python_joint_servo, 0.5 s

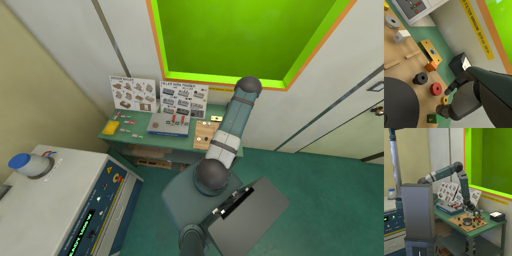R joints 62 62 110 -32 -25, 305 -464 917, -18 -20 -96, 73 -68 0, 15, tips 16 26 125, 16 68 125, 6 43 74. Torso joints 857. Base. Head -35 56. Camera -1 132 1797, 46 -32 -83, -57 -82 0
arm.servo_j([1.085, 1.080, 1.922, -0.555, -0.429])
arm.gripper.move(0.015)
arm.move_thumb(0.016, 0.026, 0.125)
arm.move_index(0.016, 0.068, 0.125)
arm.move_middle(0.006, 0.043, 0.074)
torso.move(0.857)
base.move(0.000, 0.000, 0.000)
head.move(-0.609, 0.976)

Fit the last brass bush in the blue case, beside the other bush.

arm.servo_j([1.101, 1.071, 1.879, -0.495, -0.438])
arm.gripper.move(0.019)
arm.move_thumb(0.015, 0.023, 0.125)
arm.move_index(0.015, 0.070, 0.125)
